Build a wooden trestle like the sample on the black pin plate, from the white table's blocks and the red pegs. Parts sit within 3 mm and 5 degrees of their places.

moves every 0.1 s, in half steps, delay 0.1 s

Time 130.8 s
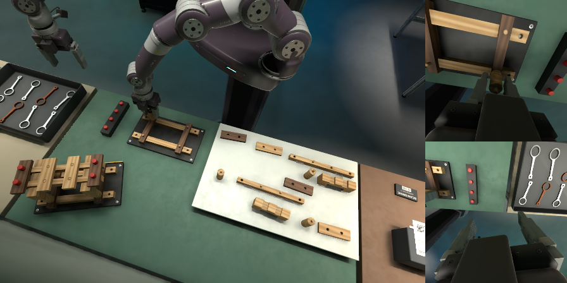C562 R375652406500600500400500504094e428556429 L443697384501600499404502530038e490588388

L510444495501500501500
L524442481
L546456460501500501500
L563474444
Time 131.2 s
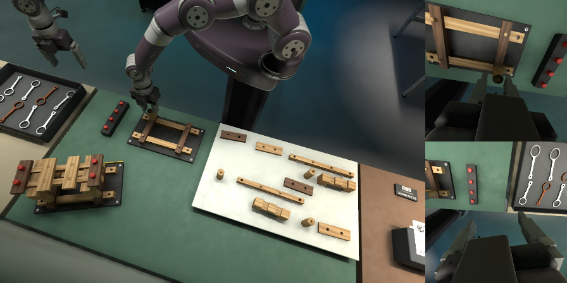C562 R375652406500600500400500504094e428556429 L446687383500600500404500530038e494579387

L575486433
L582492428499500499500
L583494427
L582494428
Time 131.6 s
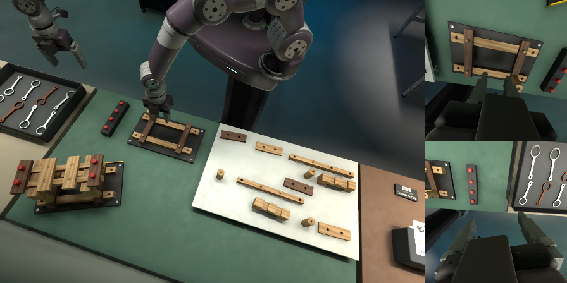C562 R376652406500600500400500504094e428556429 L458683371499600501405499530038e502570379

L585492428
L585492428
L583494427
Re499502499 L583498427e547494459
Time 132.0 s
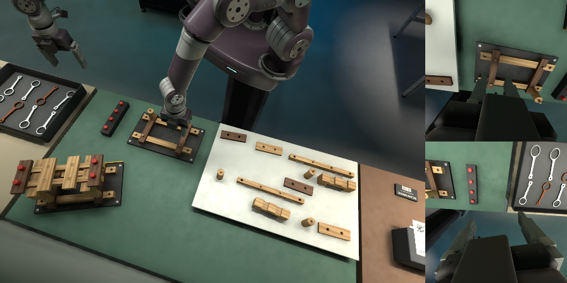C562 R375652406500600500400500504094e428556429 L476682356499600501405499530038e511565370

L583500427
L583502427
L583506427
L581510430
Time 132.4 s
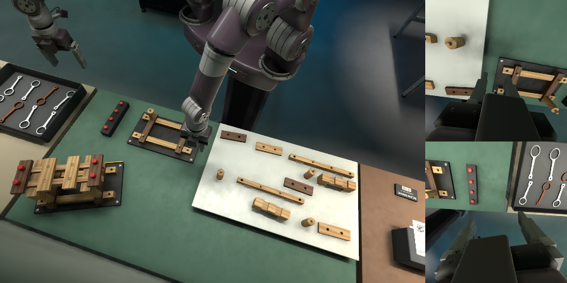C562 R375652406500600500400500504094e428556429 L495682339499600501405499530038e521564360

L575512436
L566512446498500496500
L554510457
L538508469
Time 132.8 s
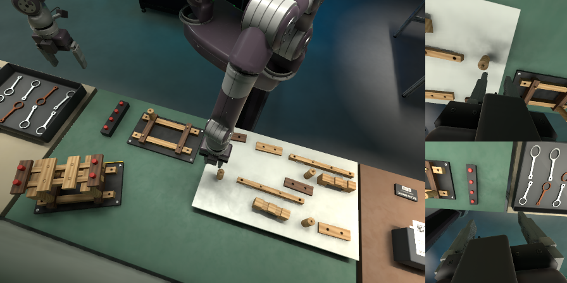C562 R376652406500600500400500504094e428556429 L510684325500600501405499530038e529565351

L524506481
L515502489
hold
hold
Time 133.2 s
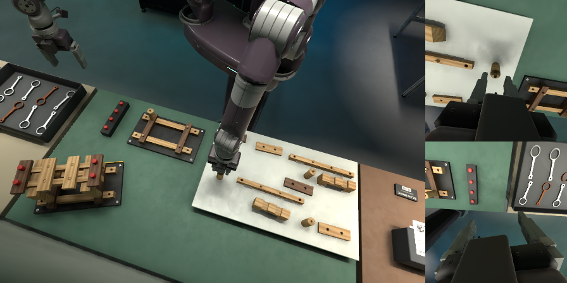C562 R376652406500600500400500504094e428556429 L516686321501600501405500530038e532567348

hold
hold
hold
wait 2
L501512501
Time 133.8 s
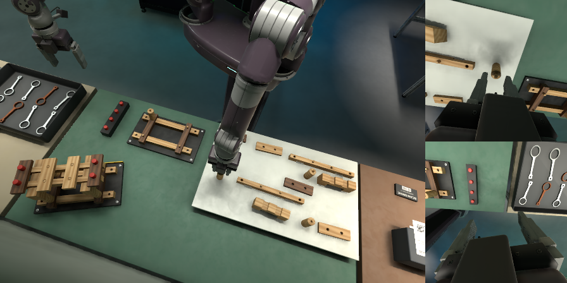C562 R376652406500600500400500504094e428556429 L516686320501600501405501530038e532567348

L503524500
L503532500
L501534501
L501536501500500500500
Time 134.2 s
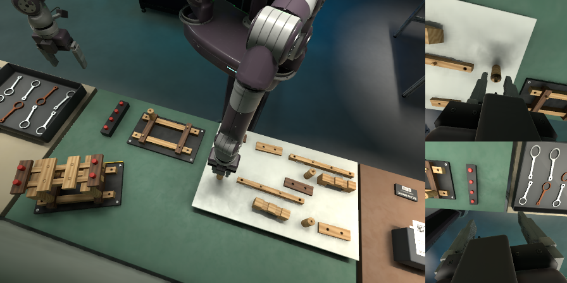C562 R376652406500600500400500504094e428556429 L516690320501600501405501530038e531570346

L501534501
L501524501
L503512503
hold
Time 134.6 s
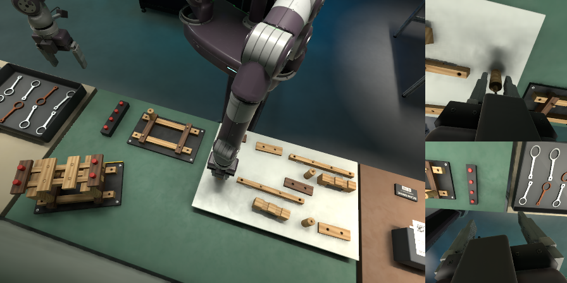C562 R376652406500600500400500504094e428556429 L516698320501600501405501530038e530576344

hold
hold
L501500499500500500480
hold
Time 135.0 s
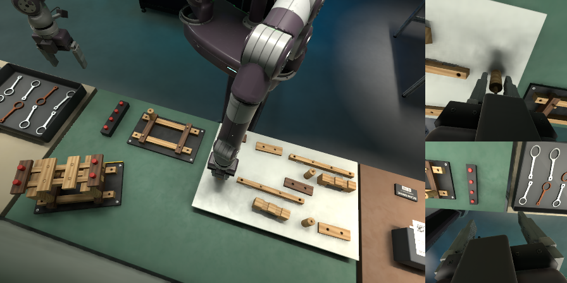C562 R376652406500600500400500504094e428556429 L516698321501600501405501530038e530577344

L501498501
hold
L500496503500500500492
L493486505
L482474511
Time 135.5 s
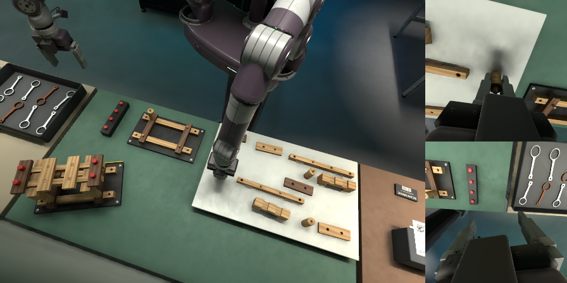C562 R376652406500600500400500504094e428556429 L516698320501600501405501530025e529577344

L465470522499500501500
L449474530
L449482530
L459490522
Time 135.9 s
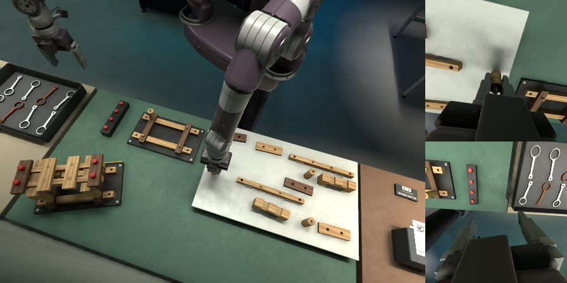C562 R376652406500600500400500504094e428556429 L508693324501600500405501530025e526572348

L477496511
L495500503500500503500
hold
L504498501
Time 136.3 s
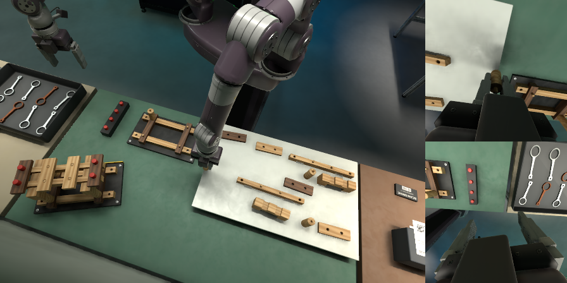C562 R375652406500600500400500504094e428556429 L502692327501600500405500530025e522572351

L500498503
L491498508
L478496513
L458496524
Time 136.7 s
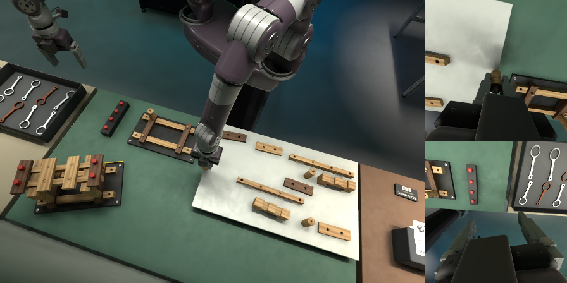C562 R376652406500600500400500504094e428556429 L502692328500600500405500530025e522572351

L439494536
L422492546501500501500
L411490550
L410490551
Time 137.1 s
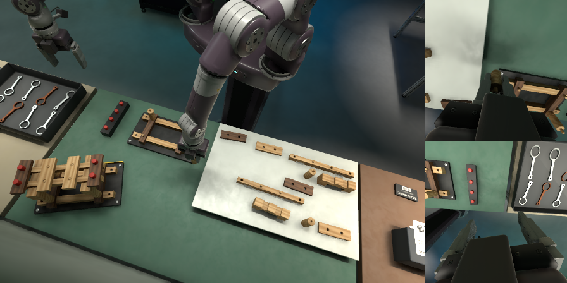C562 R376652406500600500400500504094e428556429 L489691334501600500405501530025e515573356

L410488551
L408490553
L408492553
L410494551
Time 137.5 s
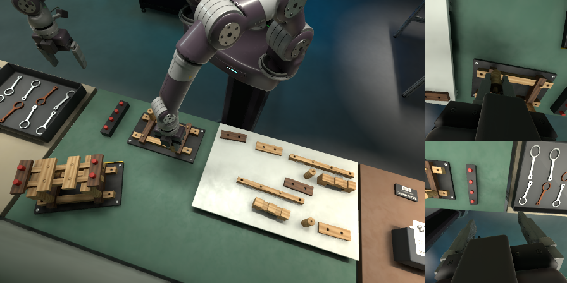C562 R375652406500600500400500504094e428556429 L469689345501600500405501530025e504575364

L410498551
L415504548
L425506543
L440508535501500501500
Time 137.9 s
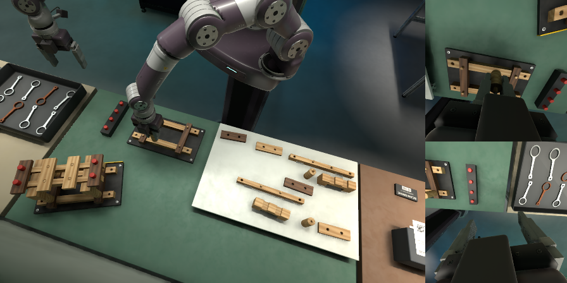C562 R375652406500600500400500504094e428556429 L449689356501600500404501530025e495582371

L453508526
L470506516
L484502510
L496500504
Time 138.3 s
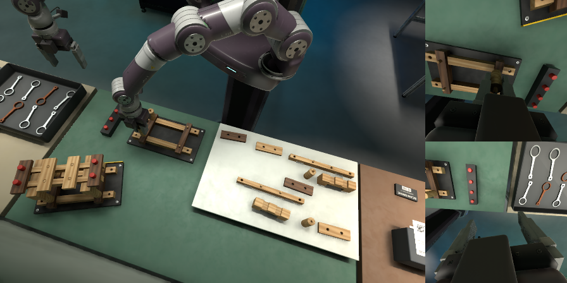C562 R375652406500600500400500504094e428556429 L438691361501600500404501530025e489590375

L501500501
L503498500
hold
hold
hold
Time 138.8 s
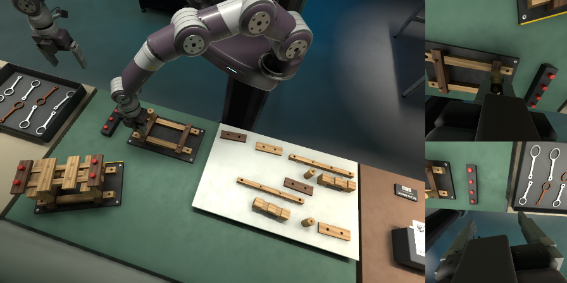C562 R375652406500600500400500504094e428556429 L437691362501600500404501530025e489590375

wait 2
L503504500
L503510500499500499500
L503514500
L503514500
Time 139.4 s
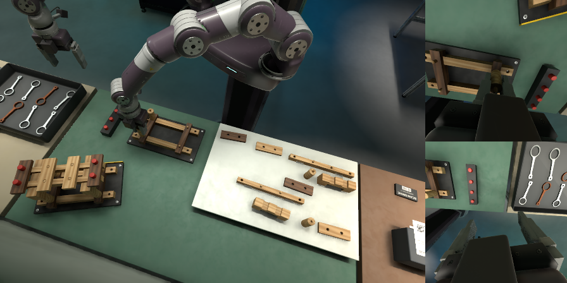C562 R375652406500600500400500504094e428556429 L437693362502600500404502530025e489592375

L503514500
L503514500
L503510500
L503506500
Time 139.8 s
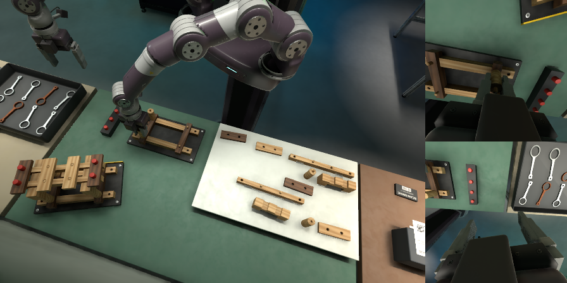C562 R375652406500600500400500504094e428556429 L437696362501600500404502530025e488595375

hold
L504502501
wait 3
L504502501500500500515
L504502501500500500513
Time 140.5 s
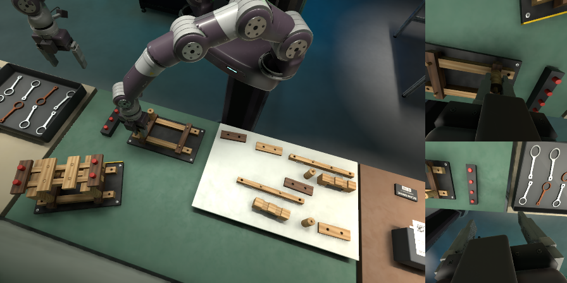C562 R375652406500600500400500504094e428556429 L436697362501600500404501530025e488595375

hold
hold
L503492500e503502500
L503480500e504492498
